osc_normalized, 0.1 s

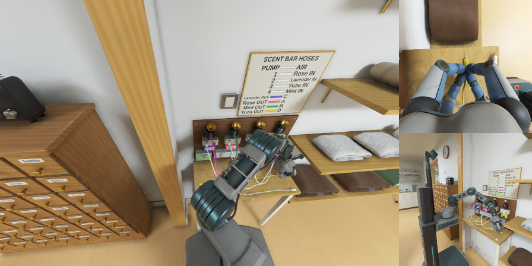R 437 -430 56, -3 -42 -91, -67 68 -30, 7, tips 0 -14 157, 15 0 157, 0 12 158, -10 0 158. Base. Camera 24 153 809, 75 -8 -66, -11 -99 0

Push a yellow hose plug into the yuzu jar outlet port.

[0.001, 0.015, 0.052, -0.050, -0.001, 0.058, 1.00, 0.000, 0.000, 0.000, 0.000, 0.000, 0.000, 0.000, 0.000, 0.000, 0.000, 0.000, 0.000, 0.000, 0.000, 0.000]
